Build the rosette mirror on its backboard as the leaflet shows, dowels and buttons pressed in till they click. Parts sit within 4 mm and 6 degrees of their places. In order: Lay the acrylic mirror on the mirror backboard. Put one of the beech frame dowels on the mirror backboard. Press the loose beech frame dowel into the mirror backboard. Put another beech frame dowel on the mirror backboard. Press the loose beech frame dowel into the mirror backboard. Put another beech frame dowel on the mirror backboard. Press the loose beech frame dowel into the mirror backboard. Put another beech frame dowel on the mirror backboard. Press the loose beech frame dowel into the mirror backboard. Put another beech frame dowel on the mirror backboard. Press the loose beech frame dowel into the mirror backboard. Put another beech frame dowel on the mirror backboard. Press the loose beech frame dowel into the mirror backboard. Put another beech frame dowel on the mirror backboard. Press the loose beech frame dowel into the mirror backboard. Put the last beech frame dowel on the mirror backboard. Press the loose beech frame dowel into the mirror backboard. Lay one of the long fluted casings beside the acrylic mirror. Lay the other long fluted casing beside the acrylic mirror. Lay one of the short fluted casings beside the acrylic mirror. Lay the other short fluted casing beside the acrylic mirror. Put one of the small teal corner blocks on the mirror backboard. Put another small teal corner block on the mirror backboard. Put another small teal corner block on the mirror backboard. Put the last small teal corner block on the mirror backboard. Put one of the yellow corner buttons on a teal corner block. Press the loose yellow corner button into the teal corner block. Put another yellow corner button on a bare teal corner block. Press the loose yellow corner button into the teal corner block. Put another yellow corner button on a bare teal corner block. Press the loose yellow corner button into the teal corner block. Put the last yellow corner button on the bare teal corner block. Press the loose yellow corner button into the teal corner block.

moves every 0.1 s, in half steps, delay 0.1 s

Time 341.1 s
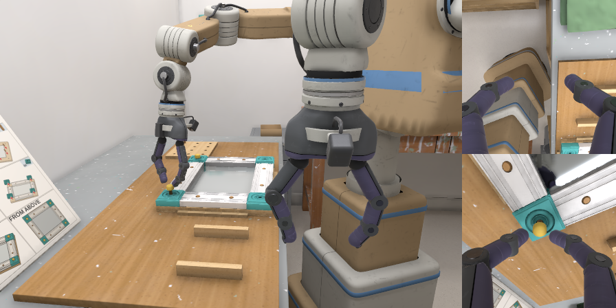C518 R461573428491599488578500438020t500481646i500518647e495486480 L523553332500600500401500515058t500538646i500463646e567463308

Rt500505500i500495500
Rt500505500i500495500
Rt500505500i500495500
Rt500505500i500495500
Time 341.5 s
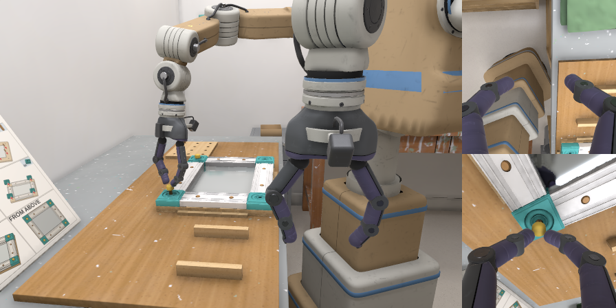C518 R461573428491599488578500438007t500488646i500512647e495486480 L524553332500600500401500515058t500538646i500463646e568463308

Rt500505500i500495500
Rt500505500i500495500
Rt500501499i500498499
R503498505t500504498i500493497
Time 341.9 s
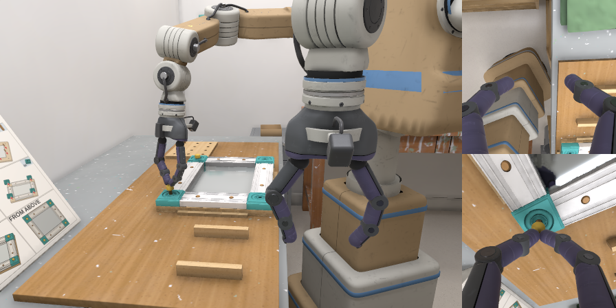C518 R461573428491599488578500438000t500493646i500508647e495486480 L524553332500600500401500515058t500538646i500463646e568463308

R503506503t500509496i500487494
R503512503t500512495i500483492
R503514503t500508497i500489495
R503516505t500505498i500492497
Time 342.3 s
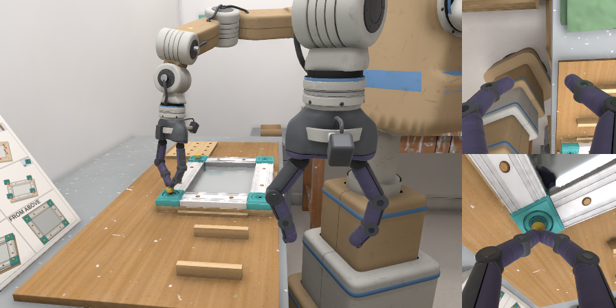C518 R461575428491599488578500438000t500494645i500506646e495487479 L524553332500600500401500515058t500538646i500463646e568463308

R503518505t500506497i500490496
R503520505t500507497i500489495
R503518503t500508497i500488495
R503516503t500509496i500487494
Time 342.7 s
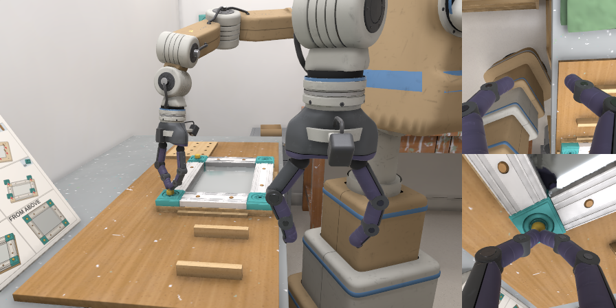C518 R461576428491599488578500438000t500494645i500506646e495488479 L524553332500600500401500515058t500538646i500463646e567463308

Rt500510496i500485494
Ri500484493
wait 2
R501500517i500485493
R500484534t500503498i500493496
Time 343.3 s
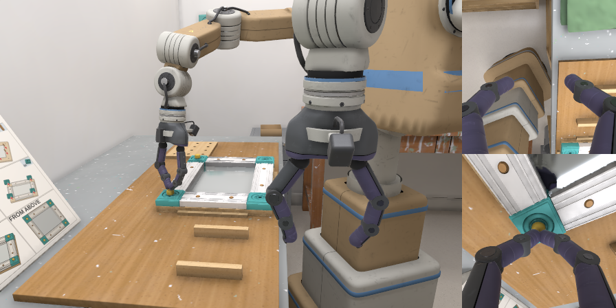C518 R461576428490599488578500438000t500494645i500506646e495488479 L524553332500600500401500515058t500538646i500463646e567463308

R495480563t500491500i500506500e481476563
R496482587t500484501i500514501
R497490599t500486501i500514501
R493496605
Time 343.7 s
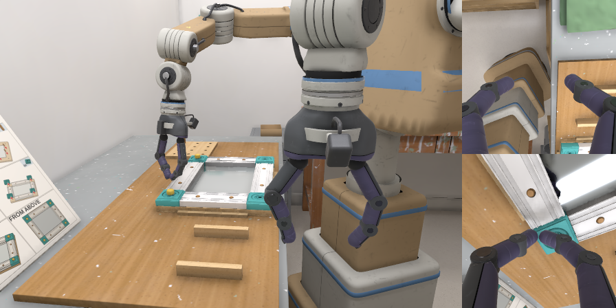C518 R460574440490599488578500438006t500487645i500510646e491484493 L523553332500600500401500515058t500538646i500463646e567463308

R490498608
R492498606
R492498608
R492498608
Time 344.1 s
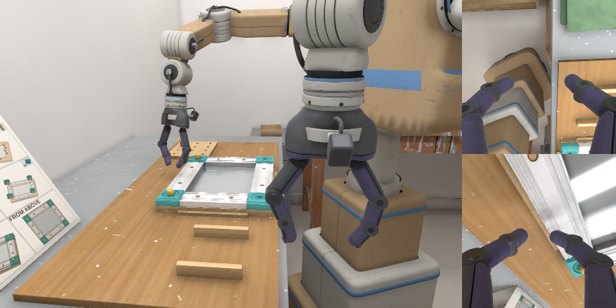C518 R458573463490599488578500438025t500479646i500520646e491483514 L524553332500600500401500515058t500538646i500463646e568463308

R492498606
R492498608
R492498608e523492561 Le495500503
R492498606
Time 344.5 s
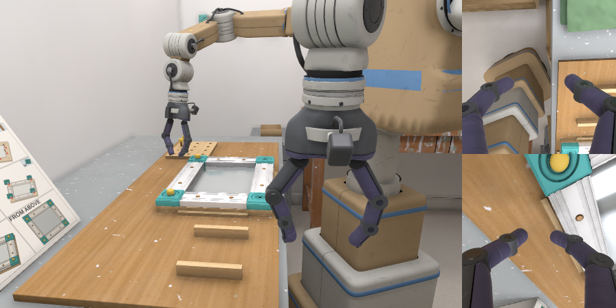C518 R456573487491599488578500438025t500479646i500521646e495482532 L524553332500600500401500515058t500538646i500463646e568463308

R492498606
R493498605
R492498608
R493498605
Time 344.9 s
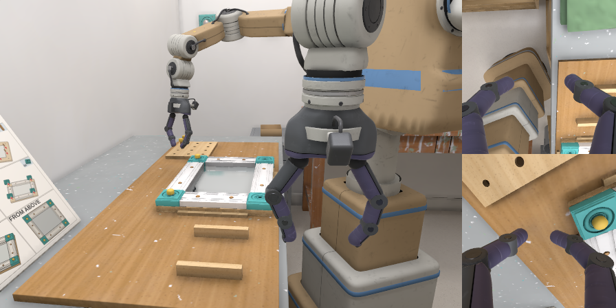C518 R454573510491599488578500438025t500479646i500521646e502481545 L523553332500600500401500515058t500538646i500463646e567463308

R491498604
R491498604
R493498598
R493496590
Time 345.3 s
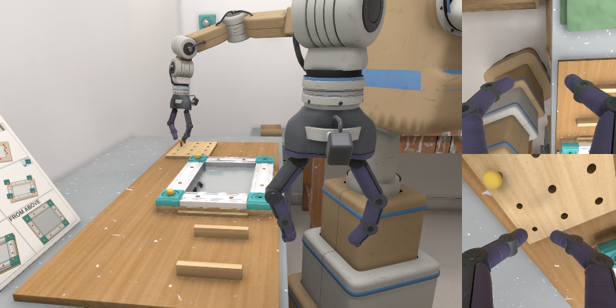C518 R451574536491599487579499438025t500479646i500521646e508482553 L523553332500600500401500515058t500538646i500463646e567463308

R496496568
R498496546
R502498521
hold
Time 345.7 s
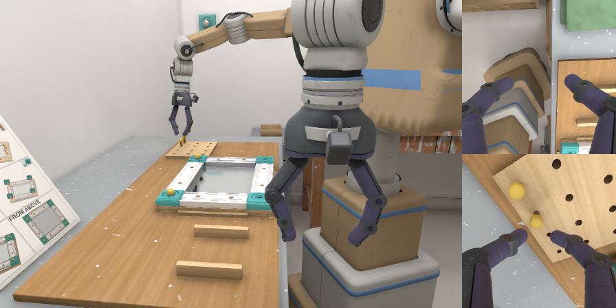C518 R450574549491599487578499438025t500479646i500521646e508483553 L523553332500600500401500515058t500538646i500463646e567463308

R503496499
hold
hold
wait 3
R504496495
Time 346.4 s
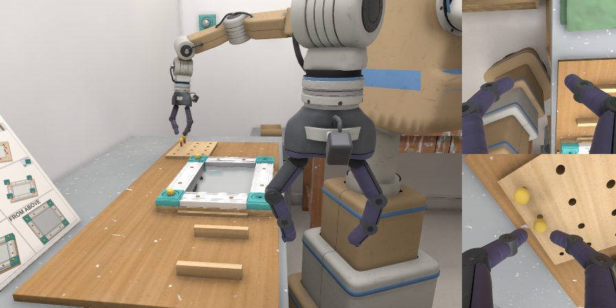C518 R450574550491599488578500438025t500479646i500521646e508483553 L523553332500600500401500515058t500538646i500463646e567463308

R504496493
hold
hold
R503498499
R503506499
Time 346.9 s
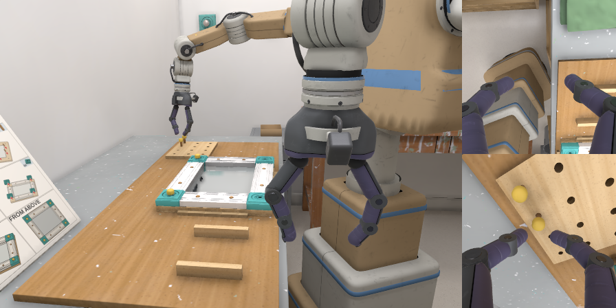C518 R450574549491599488578500438025t500479646i500521646e508483553 L523553332500600500401500515058t500538646i500463646e567463308

R503516499
R503528499
R503536499
R503532499502500501500
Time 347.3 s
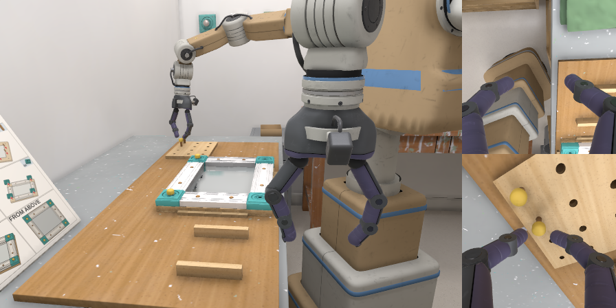C518 R450578549491599488578499438025t500479646i500521646e507485552 L523553332500600500401500515058t500538646i500463646e567463308

R503520499
R504508499
R503500499
hold
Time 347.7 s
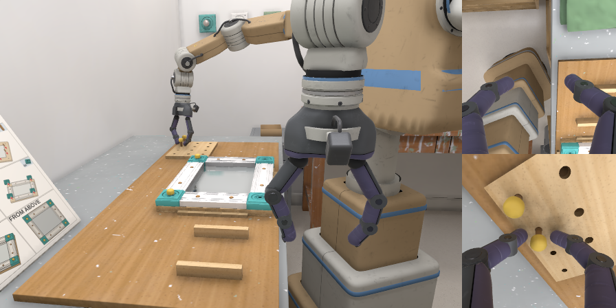C518 R450584549491599489578500438025t500479646i500521646e506489551 L523553332500600500401500515058t500538646i500463646e567463308

Rt500505500i500496500
hold
R504496499t500505500i500496500
Rt500505500i500496500
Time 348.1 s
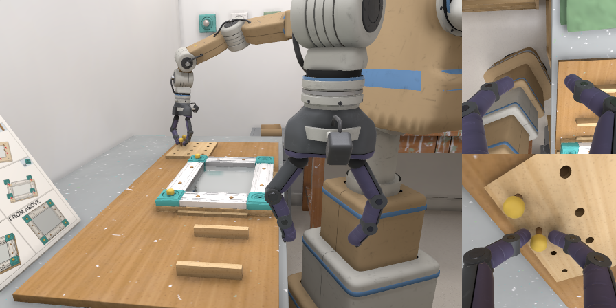C518 R450584549491599489578500438017t500484646i500517646e506489551 L523553332500600500401500515058t500538646i500463646e567463308

Rt500505500i500496500
Rt500505500i500496500
Rt500505500i500496500
Rt500505500i500496500
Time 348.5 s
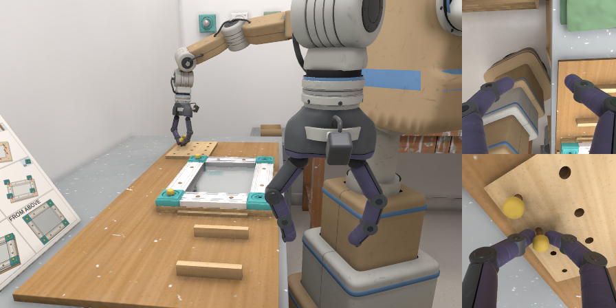C518 R450584549491599489578500438008t500489646i500513646e506488551 L523553332500600500401500515058t500538646i500463646e567463308

Rt500503500i500495500
Rt500504498i500495498
Rt500507496i500489495
Rt500511494i500484492
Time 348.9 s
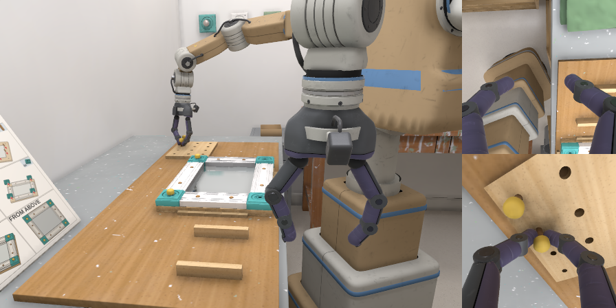C518 R450584549491599489578500438004t500491646i500512647e506488551 L523553332500600500401500515058t500538646i500463646e567463308

hold
Ri500484493
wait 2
R503488499
R503478499
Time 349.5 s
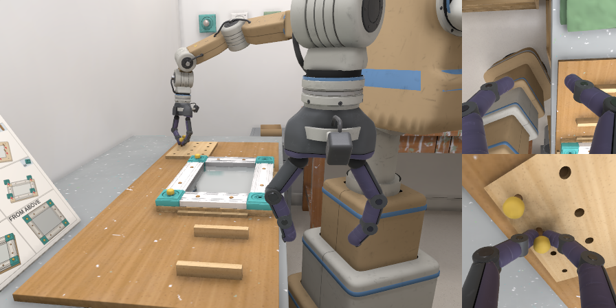C518 R450584549491599489578500438003t500492645i500511646e506488551 L523553332500600500401500515058t500538646i500463646e567463308

R503464499
R506452495
R513444477
R524442457
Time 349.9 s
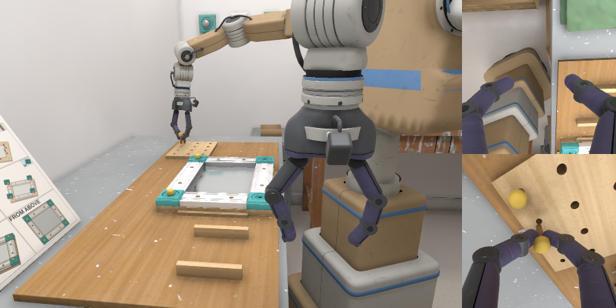C518 R450577549491599489578500438003t500492645i500511646e508485553 L523553332500600500401500515058t500538646i500463646e567463308

R535458433499500497500e514474517
R545476415
R549490408
R550494405
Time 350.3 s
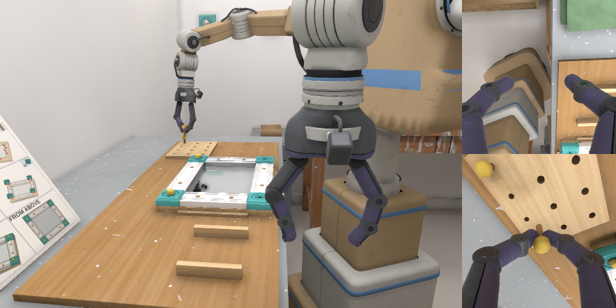C518 R457568535491599489578500438003t500492645i500511646e512480557 L524553332500600500401500515058t500538646i500463646e567463308

R550496407497500497500
R549498408
R549498408
R550498405e469492463
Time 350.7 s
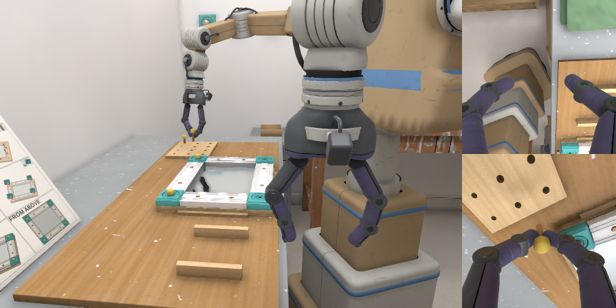C518 R467568515492599488578499438003t500492645i500511646e511480556 L523553332500600500401500515058t500538646i500463646e567463308

R548498406497498497500
R548498406
R549498408
R549498410
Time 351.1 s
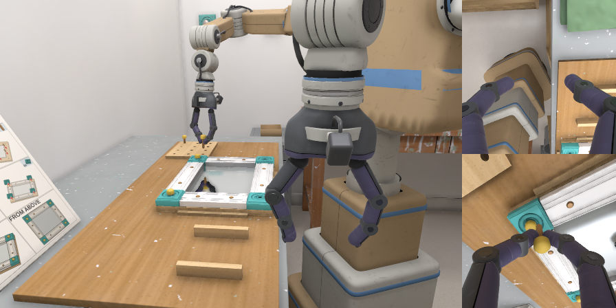C518 R478568492493599487579498438003t500492645i500511646e502479545 L523553332500600500401500515058t500538646i500463646e567463308

R549498410497500497500
R549498410e465494424
R547496410e467494417
R547496408e471502410
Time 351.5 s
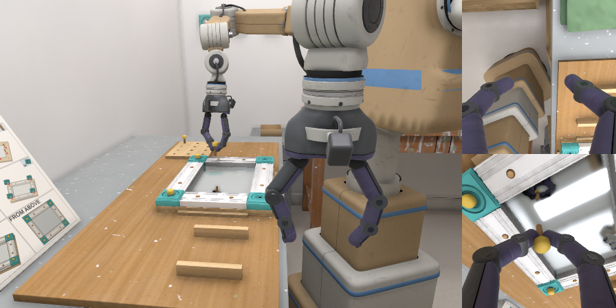C518 R487568474494599486578496438003t500492645i500511646e496479533 L523553332500600500401500515058t500538646i500463646e567463308

R549498408499500497500e477502405
R546496412
R547498410496500499500
R548500412
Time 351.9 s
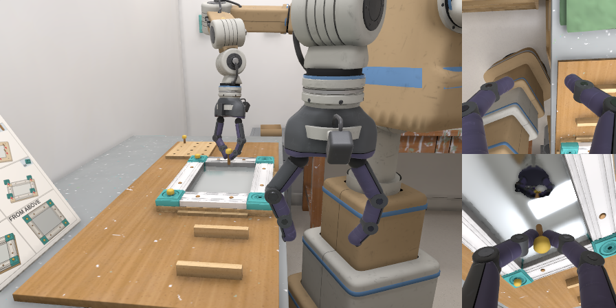C518 R497568453495599486578495438003t500492645i500511646e491478511 L523553332500600500401500515058t500538646i500463646e567462308

R549496410
R548498412498500499500
R544502417
R539504426498500499500
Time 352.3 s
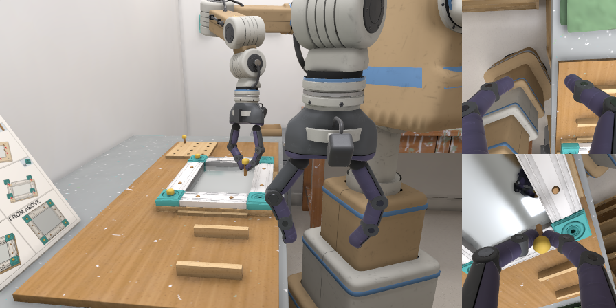C518 R508568431496599485578494438003t500492645i500511646e493481484 L524553332500600500401500515058t500538646i500463646e567462308

R529510448e520508443
R518512470498500499500e513506464
R510506488
hold
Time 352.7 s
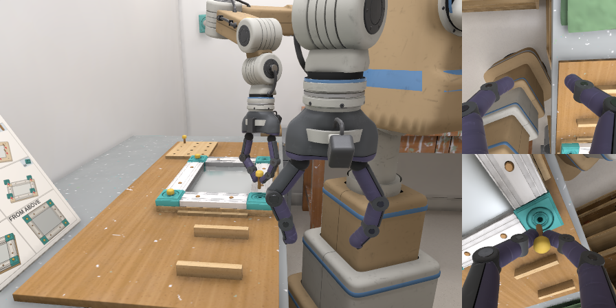C518 R513571420496599485578494438003t500492645i500511646e496482476 L524553332500600500401500515058t500538646i500463646e567463308

hold
hold
hold
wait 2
R500498506
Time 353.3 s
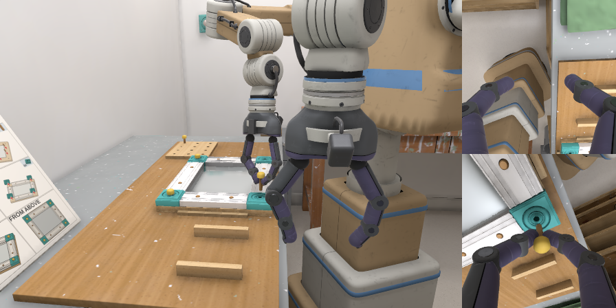C518 R514571420496599484578493438003t500492645i500511646e496483476 L524553332500600500401500515058t500538646i500463646e567463308

hold
hold
hold
R501502504498500499500
R499508504496500499500
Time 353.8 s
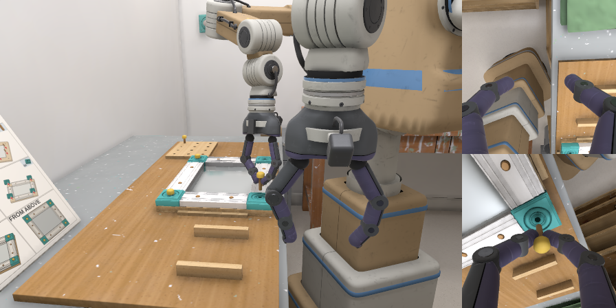C518 R513571420496599484578493438003t500492645i500511646e496483477 L524553332500600500401500515058t500538646i500463646e567463308

R499514504496500499500
R501518504496500501500
R503520505
R501520503498500499500
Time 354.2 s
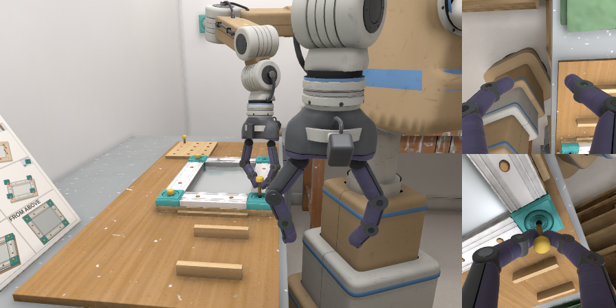C518 R513575421497598482578491438003t500492645i500511646e495487478 L524553332500600500401500515058t500538646i500463646e567463308

R501516503
R501510503
hold
hold
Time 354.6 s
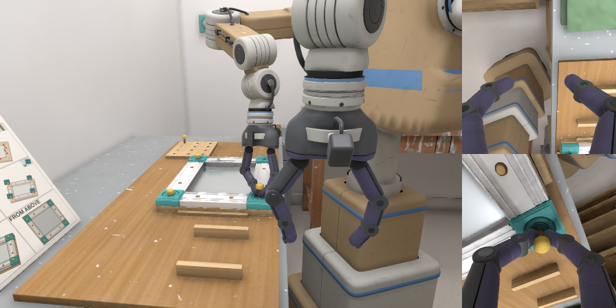C518 R513578421497598481578490438003t500492645i500511646e495489479 L524553332500600500401500515058t500538646i500463646e567463308

hold
Rt500505498i500491496
Rt500501500i500499500
Rt500498500i500502500
Rt500496500i500504500
Rt500489500i500508500
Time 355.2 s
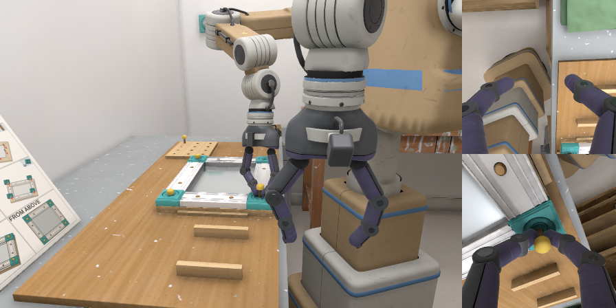C518 R513578421497598481578490438006t500491646i500513647e495489479 L524553332500600500401500515058t500538646i500463646e567463308

Rt500487500i500509500
Rt500487500i500505500
Rt500490501i500501500
hold
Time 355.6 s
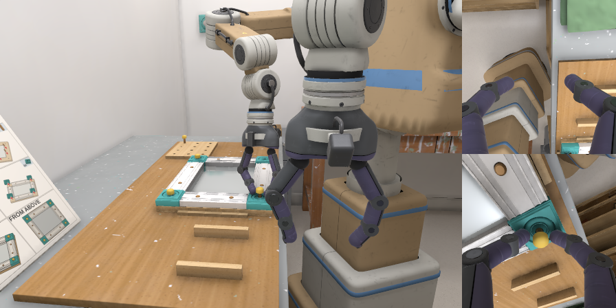C518 R513578421497598481578490438024t500480645i500521647e495489479 L524553332500600500401500515058t500538646i500463646e567463308

hold
R501492503503500503500
R503482503506500506500t500498501
R504474499508500509500t500502501
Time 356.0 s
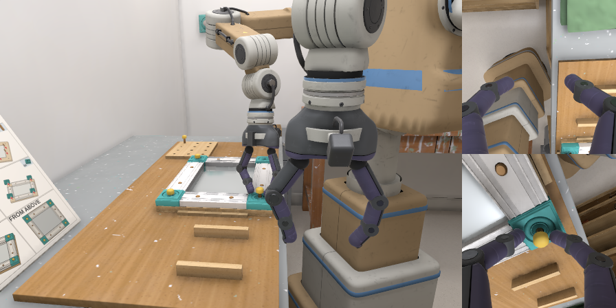C518 R513578421496598482578492438029t500475646i500520646e496488478 L524553332500600500401500515058t500538646i500463646e567463308

R504472499510500509500t500505500
R504480501506500506500
hold
hold
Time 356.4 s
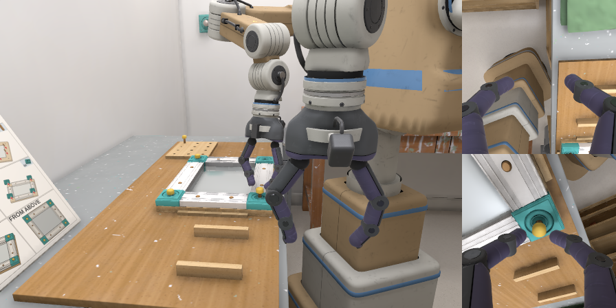C518 R514573420491599488578500438025t500478646i500520646e498484472 L524553332500600500401500515058t500538646i500463646e567463308

R501498503t500505500i500495500
hold
Rt500505500i500495500
Rt500505500i500495500
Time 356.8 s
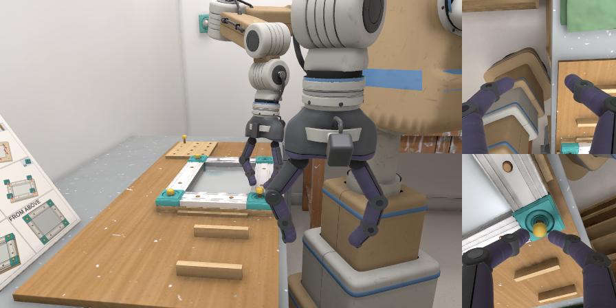C518 R514573420491599488578500438017t500483646i500516647e498484472 L524553332500600500401500515058t500538646i500463646e567463308

Rt500505500i500495500
Rt500505500i500495500
Rt500505500i500495500
Rt500505500i500495500
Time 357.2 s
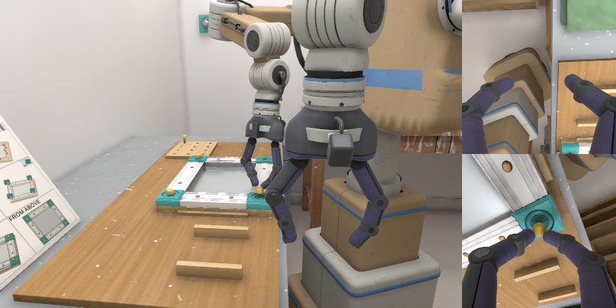C518 R514573420491599488578500438007t500488646i500512647e498484472 L524553332500600500401500515058t500538646i500463646e567463308

Rt500505500i500495500
Rt500501500i500499500
R501498503t500504498i500494497
R501504503t500507497i500490496
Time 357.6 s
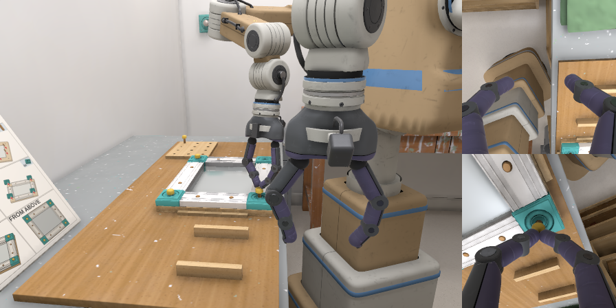C518 R514573420491599488578500438000t500492646i500508647e498484472 L524553332500600500401500515058t500538646i500463646e567463308

R501512503t500506497
R501516503t500505498i500492497
R501518503t500505498i500491496
R501516504
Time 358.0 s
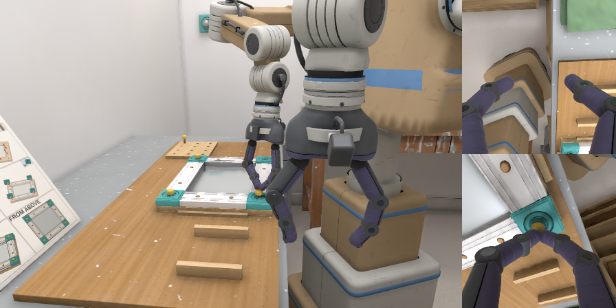C518 R514575420491599488578500438000t500494645i500507646e498485472 L524553332500600500401500515058t500538646i500463646e567463308

R501518504
R501520504
R501518504
hold
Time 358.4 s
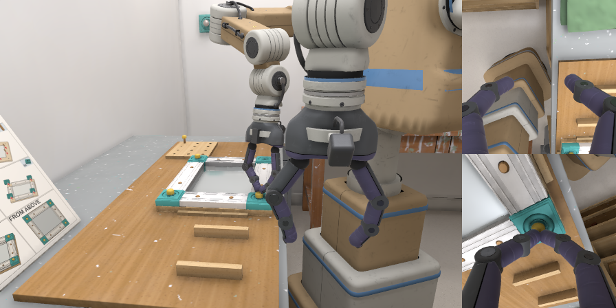C518 R513576420491599488578500438000t500494645i500508646e498486472 L524553332500600500401500515058t500538646i500463646e567463308

hold
R495500515t500503499i500492497
R489484530500502500500t500495500i500501499
R476480557499506502500t500487501i500509500
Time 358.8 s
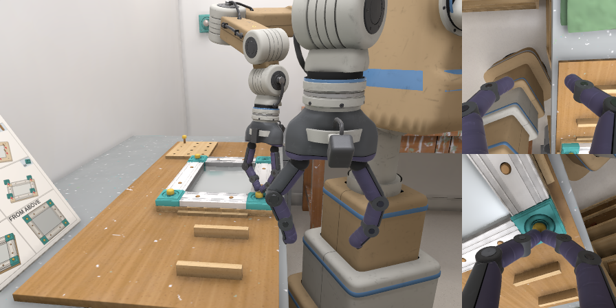C518 R513576422491599488578500438000t500495645i500508646e498486473 L524553331500600500401500515058t500538646i500463646e567463308

R470484577499508502500t500485501i500514501
R466492590499510502500i500512501e472488583
R463496593499510502500e476488591
R460498596499510502500
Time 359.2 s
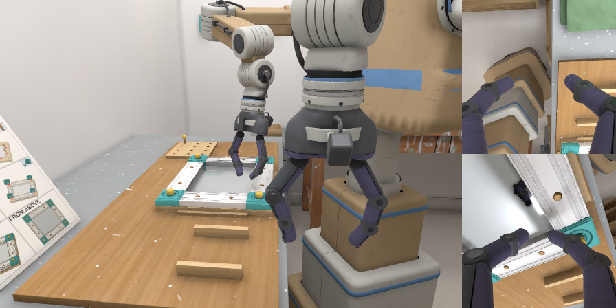C518 R505573439488598487574500433023t500479646i500519647e492483487 L524553332500600500401500515058t500538646i500463646e567463308

R460498596499510502500
R460498596499510502500
R460498595497510501500
R460500596497510501500
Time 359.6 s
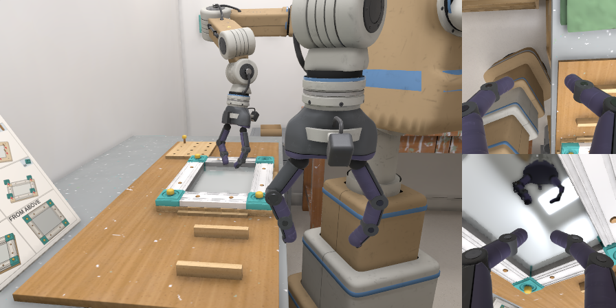C518 R496573459486598487569500427026t500479646i500521647e490482511 L524553332500600500401500515058t500538646i500463646e567463308

R460500596499510502500e526496606
R460498596499510502500
R458498596499510502500
R460500595499510502500
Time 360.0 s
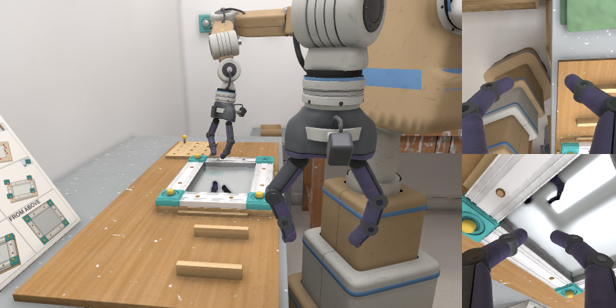C518 R487573481484598487563500422026t500479646i500521647e497482536 L524553332500600500401500515058t500538646i500463646e567463308

R460498595499510504500
R460498596499512504500
R460498596499512504500
R459498592499510504500
